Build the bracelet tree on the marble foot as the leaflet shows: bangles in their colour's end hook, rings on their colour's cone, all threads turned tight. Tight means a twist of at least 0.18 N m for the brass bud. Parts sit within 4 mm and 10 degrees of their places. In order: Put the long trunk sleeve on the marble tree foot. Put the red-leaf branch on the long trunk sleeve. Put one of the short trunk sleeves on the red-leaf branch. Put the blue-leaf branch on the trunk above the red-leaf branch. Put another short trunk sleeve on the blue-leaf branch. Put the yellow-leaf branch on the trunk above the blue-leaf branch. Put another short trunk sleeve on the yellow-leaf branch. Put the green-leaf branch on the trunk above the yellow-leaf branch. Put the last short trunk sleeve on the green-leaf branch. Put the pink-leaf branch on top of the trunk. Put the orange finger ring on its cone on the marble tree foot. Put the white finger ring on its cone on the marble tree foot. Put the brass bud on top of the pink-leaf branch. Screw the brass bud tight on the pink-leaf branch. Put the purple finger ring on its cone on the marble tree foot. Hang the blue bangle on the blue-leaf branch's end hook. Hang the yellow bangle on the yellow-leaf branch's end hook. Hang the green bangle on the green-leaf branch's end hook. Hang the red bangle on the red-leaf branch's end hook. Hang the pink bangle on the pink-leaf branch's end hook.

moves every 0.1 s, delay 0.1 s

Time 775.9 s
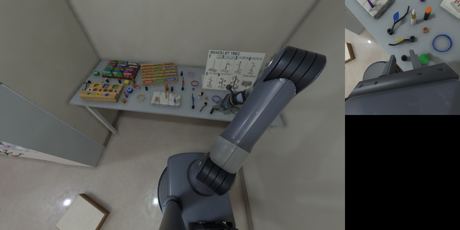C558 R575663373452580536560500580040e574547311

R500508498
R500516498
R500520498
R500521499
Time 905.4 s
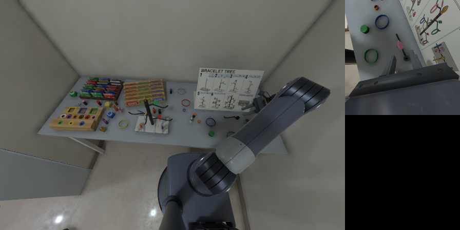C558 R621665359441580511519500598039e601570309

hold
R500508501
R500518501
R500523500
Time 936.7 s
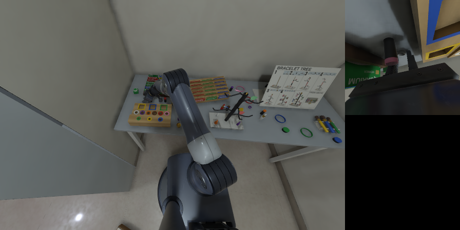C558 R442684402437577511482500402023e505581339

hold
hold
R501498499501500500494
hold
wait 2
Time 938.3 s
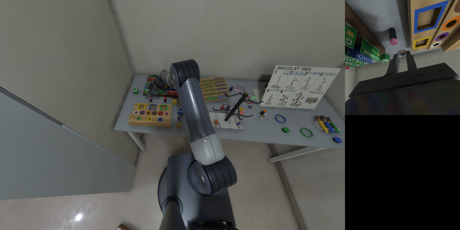C558 R456667397436577495508500400022e515569336

R535490487500481500500
R536491487499482500500
R536491488499482500500
R535491488500482500500
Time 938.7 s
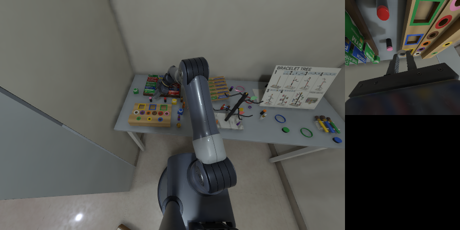C558 R471663392440576477535500406022e522569338

R536491487500481500500
R536490487500481499500
R536491488500482499500
R537491489500482500500
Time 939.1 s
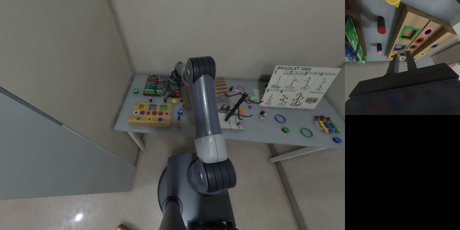C558 R487659386449577462560500420022e528568338

R537491489499481500500
R536492488499481500500
R537494488500482500500
R537496489500482500500
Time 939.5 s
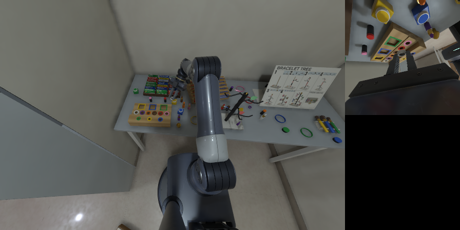C558 R501656382459576450578500437022e531568339

R537498489500481499500
R537500489500481499500
R537501489500482500500
R538502489500482500500
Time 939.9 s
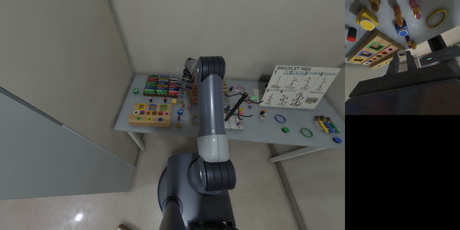C558 R519656377477577440593500465022e536568339

R538504490500482499500
R538505490500481499500
R538505490500481500500
R538505490500482500500
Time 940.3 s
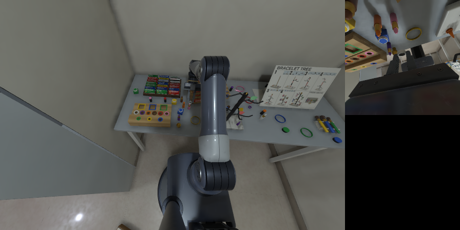C558 R534658373493577436599500489022e538568339

R538505490500482499500
R538505491500482499500
R537504491500481500500
R537505492500481500500
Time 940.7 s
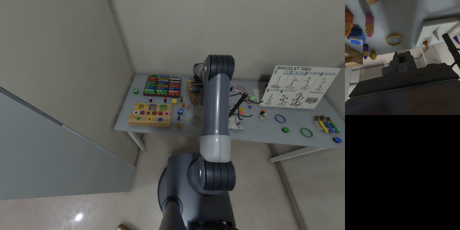C558 R553661369513577437598500520022e542565337

R537505492500482499500
R537505492500482499500
R537504492500482500500
R535504492500483500500
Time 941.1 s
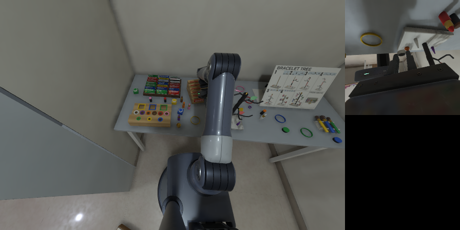C558 R569663366530576443589500546022e546563335

R527503494501486500500
R519502496501490500500
R510501497500495499500
R504500498
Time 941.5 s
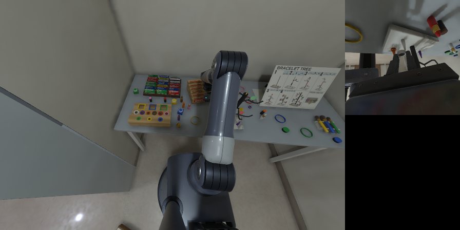C558 R578664364538577448581500559022e548561334

R501500499500500500500
hold
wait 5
R500500499
hold
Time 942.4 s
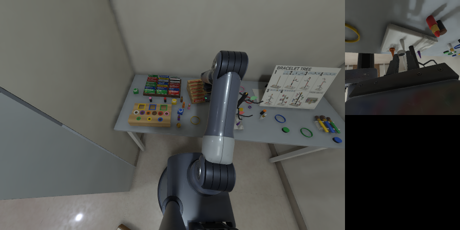C558 R578665364538576448581500559022e548561334

hold
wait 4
R507500493500499500500
R513502487
R512506488
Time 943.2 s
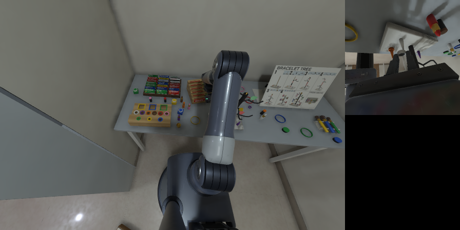C558 R580665362539576448580500560022e549560333

R508510493500499500500
R504513496
R501515498
R500515499
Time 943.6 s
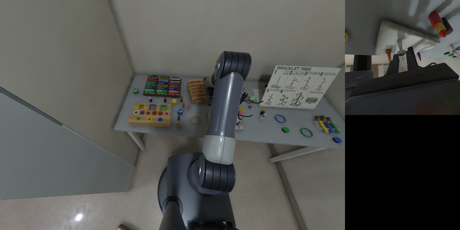C558 R583671359539576448580500561022e551562335

R500515500
R500515499
R500514499
R500509499
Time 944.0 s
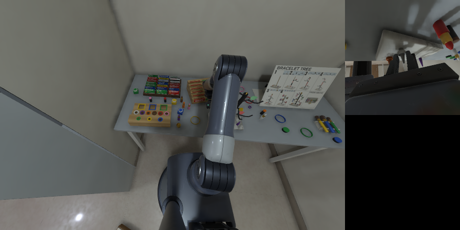C558 R583677359539576448580500561022e551566337

hold
hold
R500501499501500500513
hold
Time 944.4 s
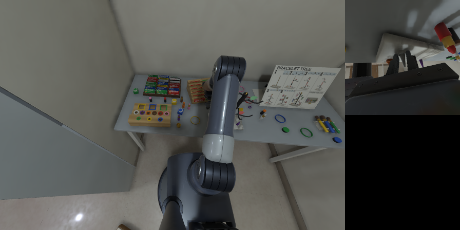C558 R583679359539576449580500561027e552567338

hold
hold
R498494502
R494486508
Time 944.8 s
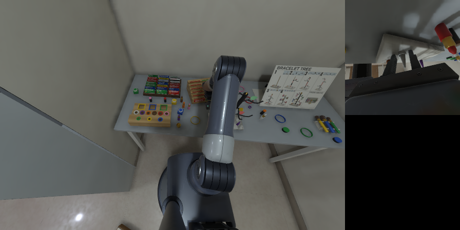C558 R583679359539577449580500561035e552567338

R483481508502501502500
R469482503505503504503
R459487494508505506504
R452493487511506508500
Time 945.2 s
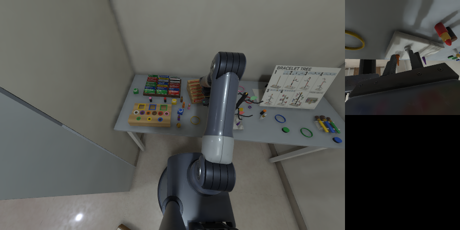C558 R573672362535581452581500558039e548562335

R451496483512507508503
R450497482513507508500
R449498481513507509500
R450497482513506508500
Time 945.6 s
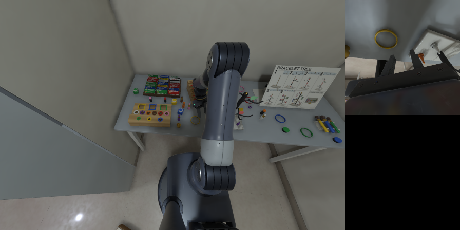C558 R548670354519593467587499549042e538547322

R450497482513507508505
R450497483513507508500
R451497484514507507500
R453496484513506506500
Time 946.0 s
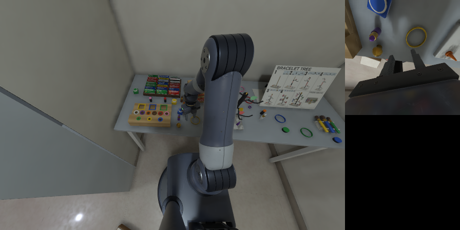C558 R526669347507599486592499539047e530539311

R460497486511505505503
R468498489509504504500
R481498493506503503500
R492499497
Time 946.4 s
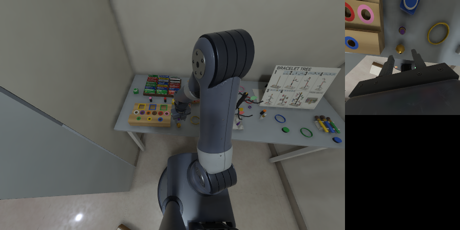C558 R512668342501600500594499533050e525535303

R498499499
hold
hold
hold
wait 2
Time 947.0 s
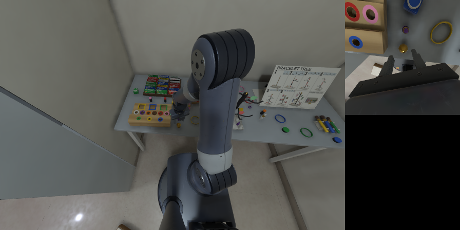C558 R511667342500600500594500533050e525535303

R501500500
hold
R501500500
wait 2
R502508499
R503517499
R502521499
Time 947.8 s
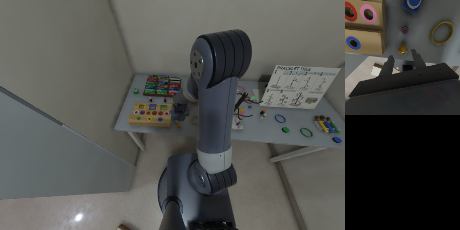C558 R512670342500600500594500533050e524536304

R501522499
R500521500
R500518500
R500511499
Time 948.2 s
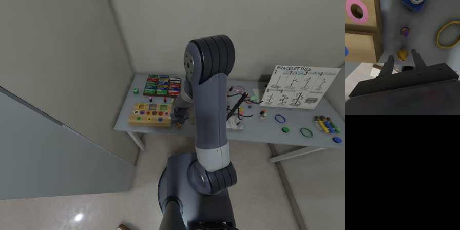C558 R512681342501600500594500533050e521543314

R501503499
hold
R501499500500500501475
hold
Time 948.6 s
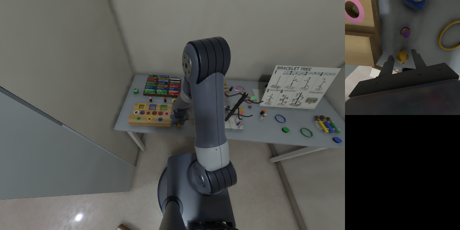C558 R512682342500600500594500533050e521543315

hold
hold
hold
hold
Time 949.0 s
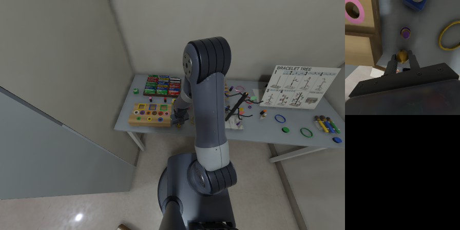C558 R512681342500600500594500533031e522543315

R500499499500500500493
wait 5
R501489500501500500504
R502477499
R506465496500498500500
